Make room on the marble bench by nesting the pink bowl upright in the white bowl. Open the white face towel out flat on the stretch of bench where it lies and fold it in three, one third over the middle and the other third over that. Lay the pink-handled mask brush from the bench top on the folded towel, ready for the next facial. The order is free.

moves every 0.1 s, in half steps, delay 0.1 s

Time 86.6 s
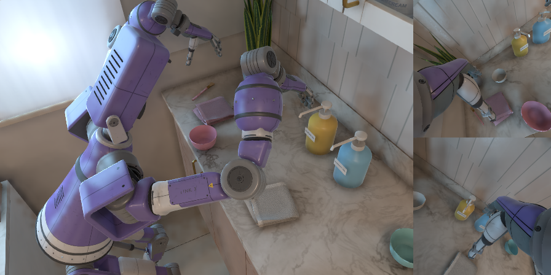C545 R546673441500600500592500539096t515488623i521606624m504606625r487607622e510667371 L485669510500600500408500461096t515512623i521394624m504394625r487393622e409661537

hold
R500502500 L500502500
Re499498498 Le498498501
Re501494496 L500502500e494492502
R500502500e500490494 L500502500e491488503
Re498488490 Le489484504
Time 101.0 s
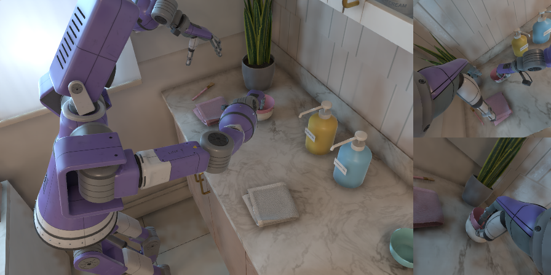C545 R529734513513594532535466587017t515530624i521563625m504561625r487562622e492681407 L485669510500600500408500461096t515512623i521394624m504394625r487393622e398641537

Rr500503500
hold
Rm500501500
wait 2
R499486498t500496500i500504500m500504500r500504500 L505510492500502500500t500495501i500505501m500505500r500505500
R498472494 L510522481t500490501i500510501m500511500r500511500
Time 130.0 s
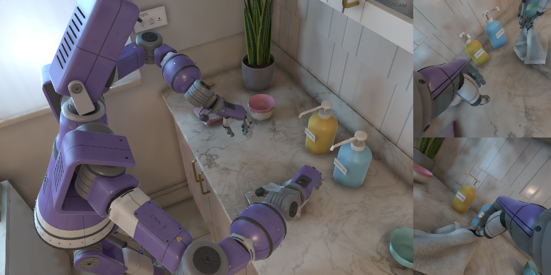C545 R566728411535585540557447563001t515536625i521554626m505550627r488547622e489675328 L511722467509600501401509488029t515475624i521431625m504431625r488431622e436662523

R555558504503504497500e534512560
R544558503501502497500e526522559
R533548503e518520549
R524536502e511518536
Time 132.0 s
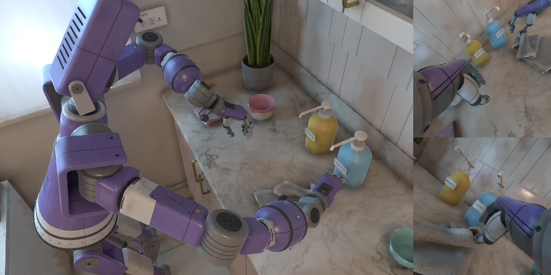C545 R579735412539583540557444561032t515523624i521570625m504570625r487570622e495675338 L511721467509600501401509488029t515475624i521431625m504431625r488431622e436662523

R427464503494498506500
R407476506491496510500
R396484508489494510500e448526444
R395492510490494508500e456516454
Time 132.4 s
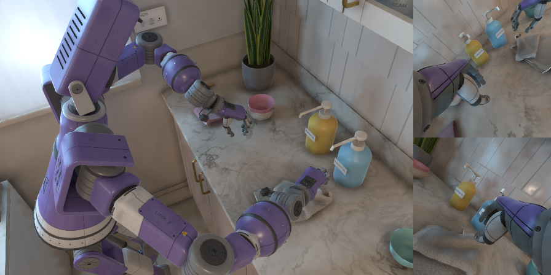C545 R561730412533587536558451565032t515523624i521570625m504570625r487570622e485680325 L511721467509600501401509488029t515475624i521431625m504431625r488431622e436662523

R392500514490496508500e460512461
R389516517491496510500
R392520520491496510500
R392530520491496510500
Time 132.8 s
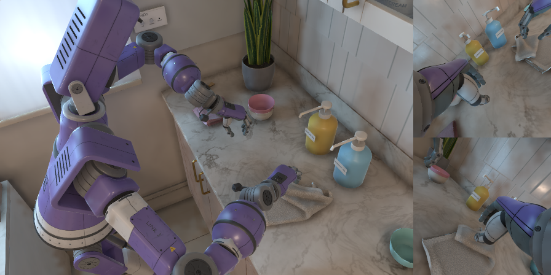C545 R539732415527591530559459570032t515523624i521570625m504570625r487570622e478683318 L511721467509600501401509488029t515475624i521431625m504431625r488431622e436662523

R399528520491496510500
R414522516492496507500
R436516512494498506500
R467510508
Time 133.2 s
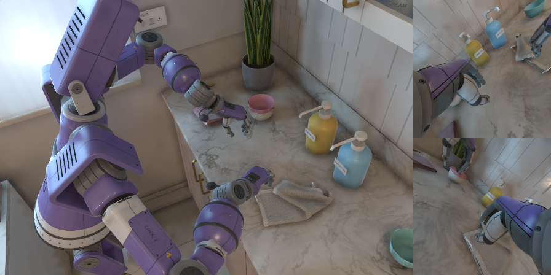C545 R521736418522594526560466573032t515523624i521570625m504570625r487570622e474686317 L511721467509600501401509488029t515475624i521431625m504431625r488431622e436662523

hold
hold
hold
R503518501
R506534500
